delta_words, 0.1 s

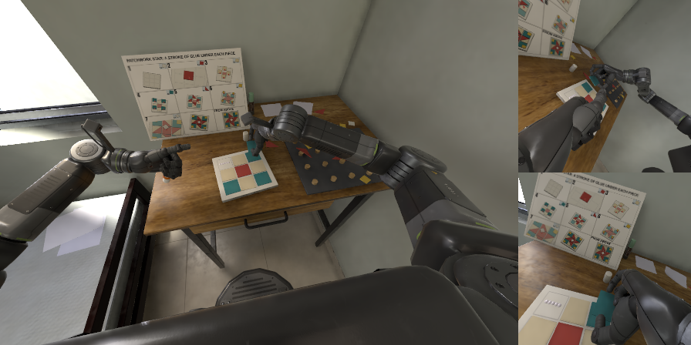R -27 430 451, -37 93 -1, -16 -6 98, 28, tips 17 18 107, 16 77 108, 7 45 64, -10 42 58, -22 41 52. L -199 363 275, 80 17 -57, -54 -21 -82, 0, tips 54 -100 78, 23 -47 56, 6 -37 54, -12 -35 50, -28 -39 63. Base. Head -10 52. Camera 1472, 0 79 61, 100 0 0

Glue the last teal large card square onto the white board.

R left 51 down 6 near 6 tipnear 2 ccw 5 close 15t500505499i501495499m500500500r500500500l501500500 L right 0t500500500i500498499m500496500r499498497l500499498 B500500500 E500499
